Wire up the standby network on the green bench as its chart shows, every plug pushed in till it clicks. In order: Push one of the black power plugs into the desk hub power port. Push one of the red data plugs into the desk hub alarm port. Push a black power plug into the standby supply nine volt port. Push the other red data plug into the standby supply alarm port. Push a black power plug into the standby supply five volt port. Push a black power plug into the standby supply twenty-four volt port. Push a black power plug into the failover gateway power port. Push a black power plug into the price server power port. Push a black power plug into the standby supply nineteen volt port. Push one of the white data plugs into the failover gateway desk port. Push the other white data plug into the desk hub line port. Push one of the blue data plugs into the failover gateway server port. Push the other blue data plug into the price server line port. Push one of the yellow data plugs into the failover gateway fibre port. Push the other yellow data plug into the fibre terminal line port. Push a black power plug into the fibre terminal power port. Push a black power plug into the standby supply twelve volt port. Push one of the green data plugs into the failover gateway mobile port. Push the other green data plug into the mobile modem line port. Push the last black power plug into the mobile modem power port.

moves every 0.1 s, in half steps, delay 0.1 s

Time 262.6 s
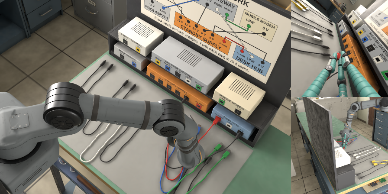C553 R529797466477534591491406533016e524717398

R525496487500532500500
R528496486500534500500
R529496485500534500500
R527498484500536500500
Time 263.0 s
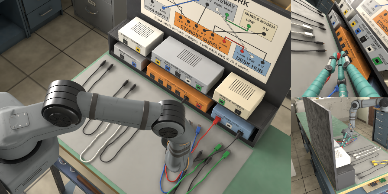C553 R535796462502534594500406534016e524712394

R526500481500536500500
R526500481500534500500
R527500484500534500500e500498496
R529502485500536500500
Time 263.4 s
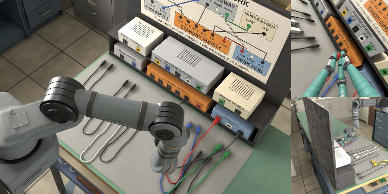C553 R541796459527534590509406533016e522711391

R531502485502536501500
R529502489502534501500
R530504492500534500500
R534508498500534500500
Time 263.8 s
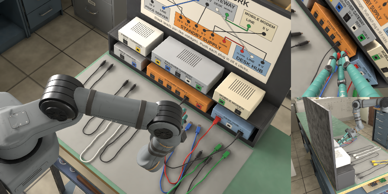C553 R548797456549534580518406529016e521713395

R535508505500528500500
R531510518500516500500
R528510526
R517508521
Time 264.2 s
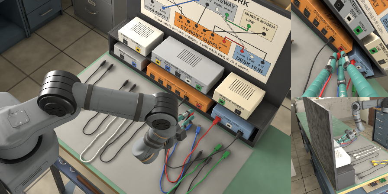C553 R555799459559534573521406526016e519715404

R507502510
hold
R500500500
hold
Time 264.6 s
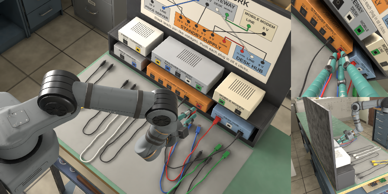C553 R555799460559534573522406526016e519715405

hold
hold
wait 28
R504498506498502499500
R509498513498504499500
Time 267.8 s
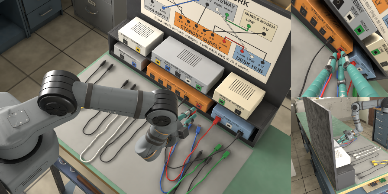C553 R556799460559534573521406527016e519715406

R510498516
R510500511500502500500
R509500509
R507500508
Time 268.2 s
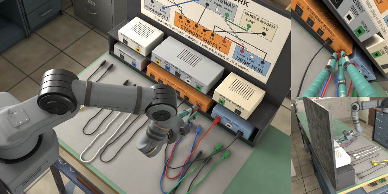C553 R558799463561534572522406527016e519714409

R507500510
R508500510
R509498513
R513500515
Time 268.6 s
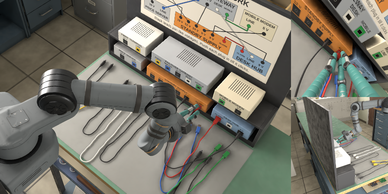C553 R559799465561535571522406527016e519714412

R511500514
R512500517
R515500520
R515500520
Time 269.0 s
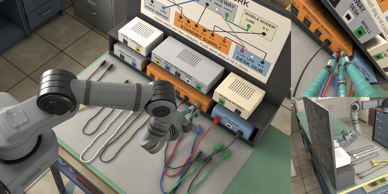C553 R560799466560535571523406527017e519714413

hold
hold
hold
R508498510
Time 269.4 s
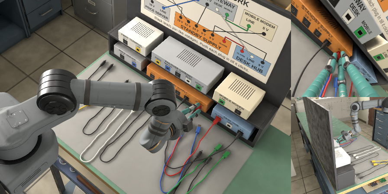C553 R560799466560536571523407527016e519713413

R503498503
R498498499
R497498497
R495498496
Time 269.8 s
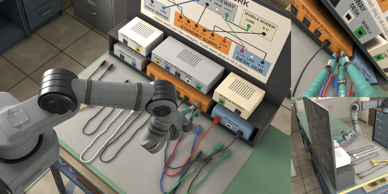C553 R560799466561535571522406527017e519714413

hold
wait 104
R498498499
hold
hold
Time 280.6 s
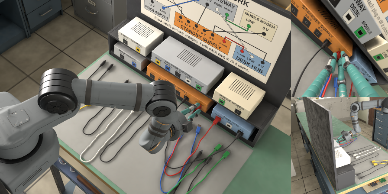C553 R560799466561535572522406527017e518714413

hold
R500500500
hold
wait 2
R500500500500500500510
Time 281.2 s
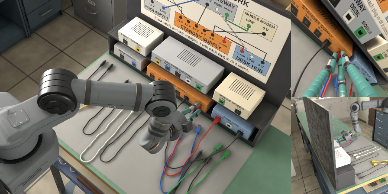C553 R560799466561535572522406527016e518714413

R500500500500500500509
hold
hold
R499498497
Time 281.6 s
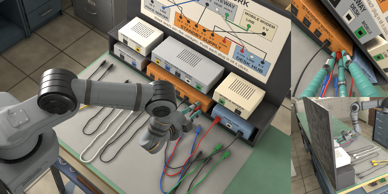C553 R560799466561535572522406527026e518714413

R485490480
R471482458
R466482434
R472484417502498501500
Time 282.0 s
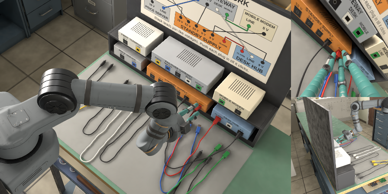C553 R557797462561535571522406527026e519712408

R482492404
R491498399
R495502399500496500500
R495502399
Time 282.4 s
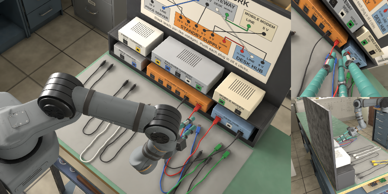C553 R552795440560535572522406527026e519711380

R496502397500496500500
R495504399
R495510404500498500500
R495518414500498500500
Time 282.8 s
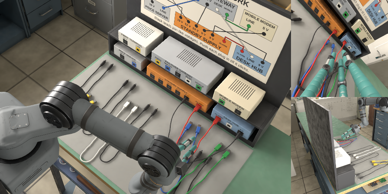C553 R552796420559535573521406527026e516711362

R498528442
R499536473
R500528496
R500512500
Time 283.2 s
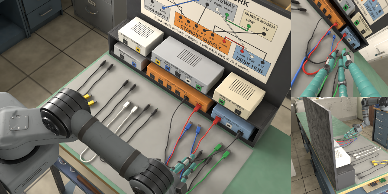C553 R551802407558534574521406527026e511718350

hold
hold
hold
hold
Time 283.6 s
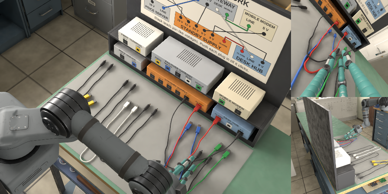C553 R551803407558534574521406527026e511718350

R507500508500498500496
R514500513
R515500516500498500500
R516500514500498500500
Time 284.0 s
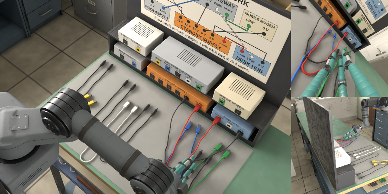C553 R552803409558534574521406527022e512718351

R517500512500498500500
R517500512500496500500
R516500514
R516500514500498500500
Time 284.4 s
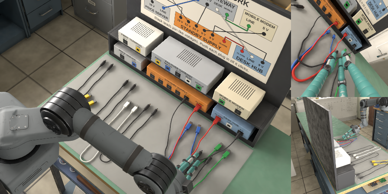C553 R556803412555534576520406528022e515718356

R515500516500498500500
R516500514500498500500
R516500514500498500500
R514502513500498500500
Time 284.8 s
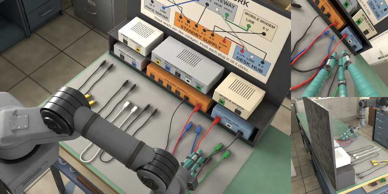C553 R559803415554534577520406528022e516718359

R512506512500498500500
R510510511
R505516509
R502520505
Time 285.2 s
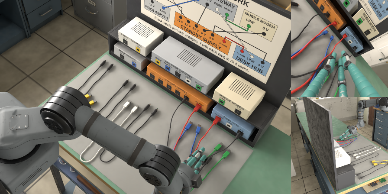C553 R562804418553534578520406528022e517720363

R498520504500500500500
R498518504
R499520502
R503520499498500499478
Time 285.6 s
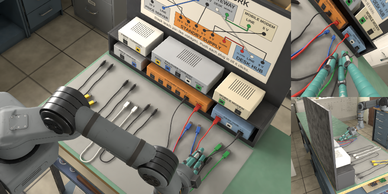C553 R561807419553534578519406527020e517723363

hold
R503516499
hold
hold
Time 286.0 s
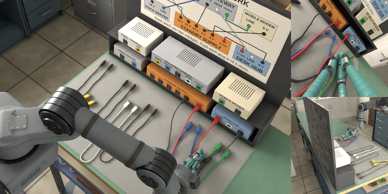C553 R561808419553532579518405526006e516725363

hold
hold
R502516501
R503508499
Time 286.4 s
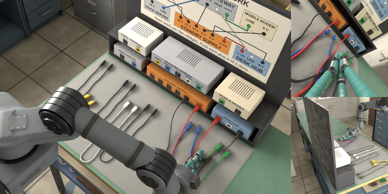C553 R561808419553531579518405526002e516725363

R502488501
R500464500
R500448500
R498450499e512452492
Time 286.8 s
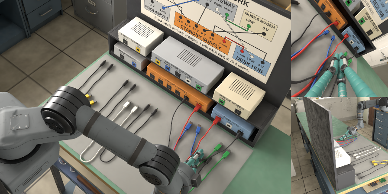C553 R562803419553535577519406529002e518716363

R500472500
R502492501
hold
hold
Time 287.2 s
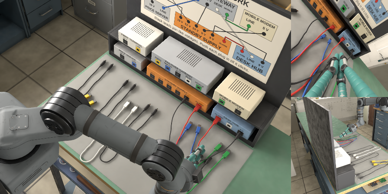C553 R561798419553534578519406528002e519713362

R512512517500506500500
R525524531500512500500
R529528537500512500500
R525526531499512502500
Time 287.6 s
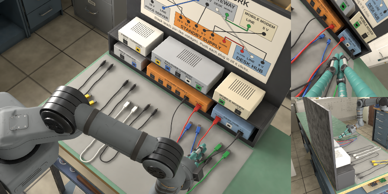C553 R564800422555534576520406527002e520716367

R516522518
R507520508498504499500
R504520502
R499520502500500500517
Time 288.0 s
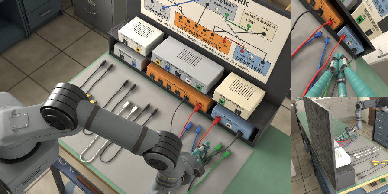C553 R568806427560534573521406526002e520722374

R498514499
R496510498
hold
R495502496
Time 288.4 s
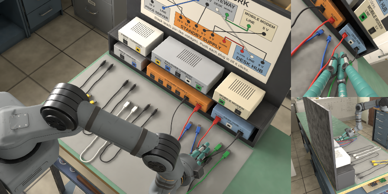C553 R567808427559534573522406526018e519724374

R493500492
R492500490
R490500489
R491500487
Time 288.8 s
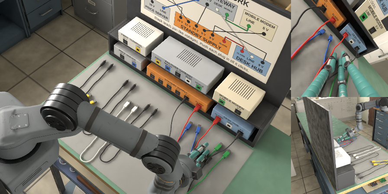C553 R566808425559534573522406526019e519724372

R492500488
R492500490
R490502489
R490502489
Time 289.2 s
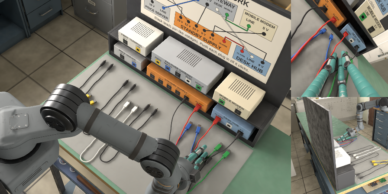C553 R564808423560534573522406526019e518724369

R491502487
R489502486
R489502486
R491502487
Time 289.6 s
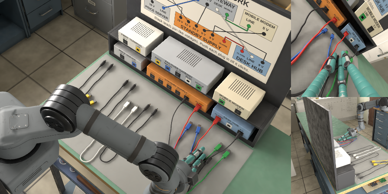C553 R562808420560534573521406526019e517724366

R493506490
R498510495
R499510497497500501481
hold
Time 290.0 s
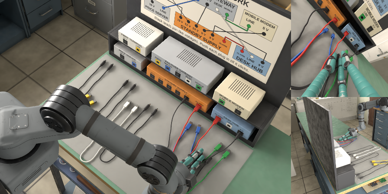C553 R561809419560533573521406525019e516725365

hold
hold
hold
hold
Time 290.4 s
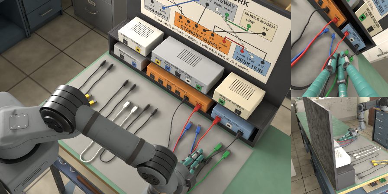C553 R561809419560533573521406526014e516725365

hold
hold
hold
hold
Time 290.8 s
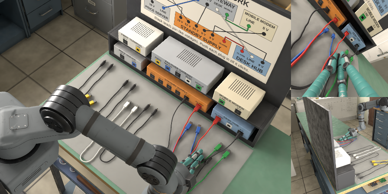C553 R561809419560533573521406526013e516725365

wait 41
R502504496
R502498496
R501478498
R500454500
R499446502
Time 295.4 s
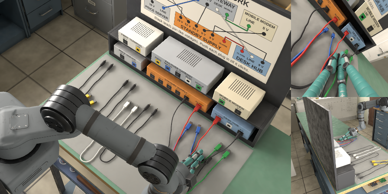C553 R561806419560535572522406527013e517719365

R499452502
R499472502
hold
hold
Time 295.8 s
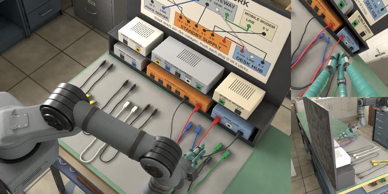C553 R561798419559535572522406527013e518712364

hold
hold
hold
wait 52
R502508501
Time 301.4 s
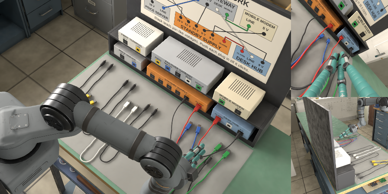C553 R561798419560534573522406527013e518713364

R504518502
R504522502
R502522501
R501522503
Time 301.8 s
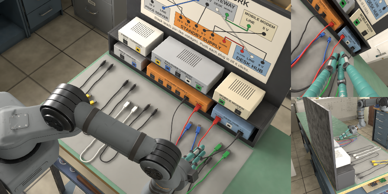C553 R561801419559534573521406527013e518716365

R501520503500500500500
R503520503
R505520504
R507516510
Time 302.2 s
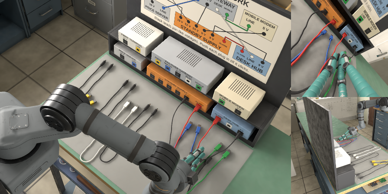C553 R562806420559534573521406526013e517721366

R509512513
R512506517
R514502517
R515500516
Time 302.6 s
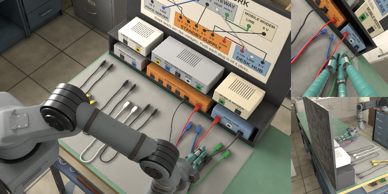C553 R564808423559534573521406527013e518723370

R515500516
R512500517
R512500517
R514500517
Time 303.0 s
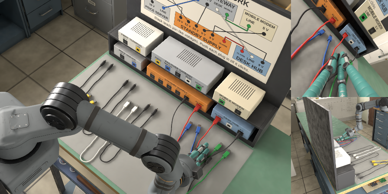C553 R567808427559534573521406527013e519723374

R514500517
R514500517
R513500515
R512500517
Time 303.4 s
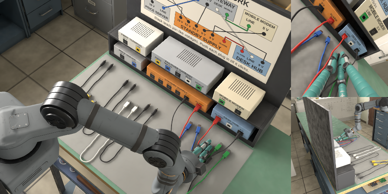C553 R570808430559534573521406527013e519724378

R514500517
R514500517
R513496515
R507474510
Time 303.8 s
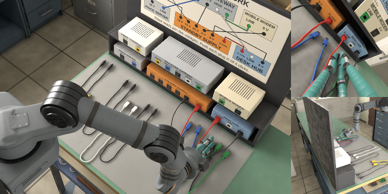C553 R573808434559534573521406527013e520724382

R498452505
R479444512
R457448527
R438468545
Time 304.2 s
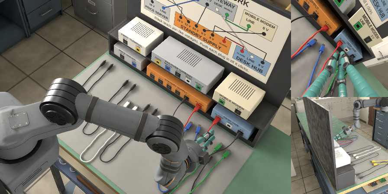C553 R570798436560535572522406527013e521715383

R426490557e500498535
R422502561
R424504562
R423502564
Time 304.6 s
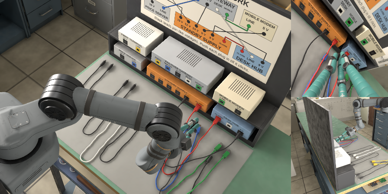C553 R553796449560535572522406527013e520712393

R423502564
R427502566
R434506569
R450510576
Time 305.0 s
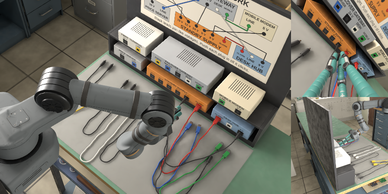C553 R539796461559535573522406527013e517714404

R469514578
R494514563
R510510542
R513506519
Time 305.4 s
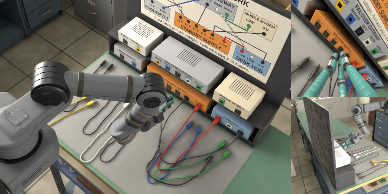C553 R535799477559534573521406527013e511718425

R506502507
hold
hold
hold
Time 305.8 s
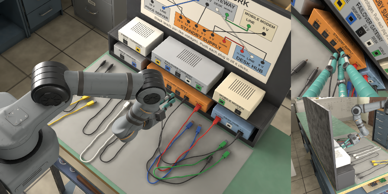C553 R535799478559534573521406527013e511718426

hold
hold
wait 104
R507500510
R514500517500502500500
